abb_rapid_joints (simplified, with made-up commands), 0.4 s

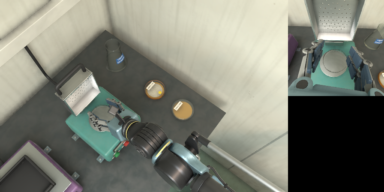R joints 3 -22 106 2 31 8, 813 -24 1021, 85 -2 -53, -12 -98 -15, 68. Camera 479 141 1884, 27 -32 -91, -77 -64 -1
MoveAbsJ [3.0,-21.8,105.8,2.2,31.4,7.9], v10, fine, tool0;
g_MoveTo 68.0;

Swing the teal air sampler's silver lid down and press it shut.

MoveAbsJ [1.7,-23.1,95.9,-2.7,35.0,35.4], v150, fine, tool0;
g_MoveTo 36.2;
